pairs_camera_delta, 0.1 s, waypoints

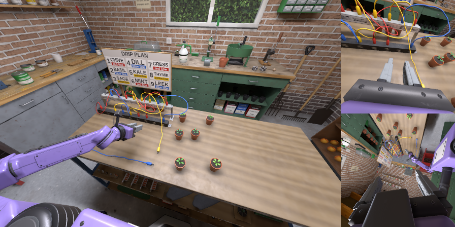R 422 -12 87, -65 0 76, -37 87 -32, 94. L -186 73 642, 37 -10 92, 91 24 -34, 30. Base. Head 15 42. Camera 610, 0 -74 -67

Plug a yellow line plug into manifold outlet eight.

R: position x=+0 y=+0 z=+0 | L: position x=+20 y=+12 z=-4 rotation rx=-10.9 ry=-3.5 rz=+0.9 | base forward=+0 left=+0 turn_left=+0.1 | head pan=-0.3 tilt=+0.0
